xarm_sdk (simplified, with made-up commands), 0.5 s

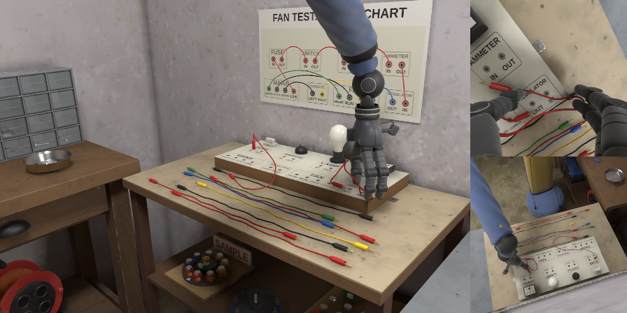R 902 -560 65, -4 -4 -100, -74 -67 6, 92, tips 0 -57 177, 15 57 178, -15 57 178. Base. Camera -93 -909 496, 75 58 -32, 60 -80 -4
arm.set_servo_cartesian([902.1, -560.3, 65.3, 176.7, -0.2, -47.7])
arm.set_gripper_position(514)
arm.move_thumb(0.0, -57.2, 176.7)
arm.move_index(15.2, 57.3, 178.0)
arm.move_middle(-15.2, 57.5, 178.1)
base.move(0.0, 0.0, 0.0)

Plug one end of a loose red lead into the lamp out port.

arm.set_servo_cartesian([896.2, -565.6, 58.0, 175.2, -0.2, -48.0])
arm.set_gripper_position(633)
arm.move_thumb(0.0, -73.0, 176.4)
arm.move_index(15.2, 64.7, 178.1)
arm.move_middle(-15.2, 66.4, 178.2)
